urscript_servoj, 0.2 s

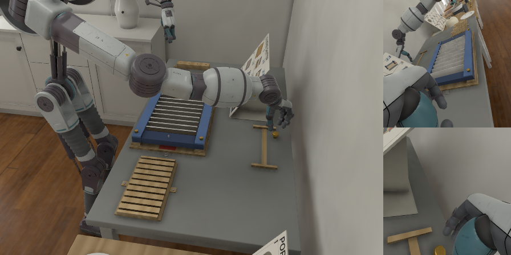R joints 75 16 -69 41 81 -47 -30, 923 -75 867, 0 0 -100, 71 70 -1, 40, tips 21 28 153, 30 88 154, 6 89 155. L joints 110 108 -120 128 105 -50 -54, 345 433 991, 1 0 -100, -46 89 0, 11, tips 24 -36 133, 26 -81 135, 9 -54 92. Torso joints 555. Base. Camera 767 -1325 1736, -13 80 -59, 99 17 0
servoj([1.3019, 0.2761, -1.1977, 0.7193, 1.4180, -0.8230, -0.5223]) # right
rq_move(170) # right
set_thumb([0.021, 0.028, 0.153]) # right
set_index([0.030, 0.088, 0.154]) # right
set_middle([0.006, 0.089, 0.155]) # right
servoj([1.9235, 1.8890, -2.0972, 2.2339, 1.8239, -0.8663, -0.9488]) # left
rq_move(232) # left
set_thumb([0.024, -0.036, 0.133]) # left
set_index([0.026, -0.081, 0.135]) # left
set_middle([0.009, -0.054, 0.092]) # left
set_torso([0.555])
set_base([0.000, 0.000, 0.0000])

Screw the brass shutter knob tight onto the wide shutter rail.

servoj([1.2983, 0.2718, -1.1955, 0.7103, 1.4191, -0.8186, -0.5302]) # right
rq_move(168) # right
set_thumb([0.022, 0.027, 0.153]) # right
set_index([0.030, 0.089, 0.154]) # right
set_middle([0.006, 0.088, 0.155]) # right
set_thumb([0.024, -0.036, 0.134]) # left
set_base([0.000, 0.000, -0.0001])
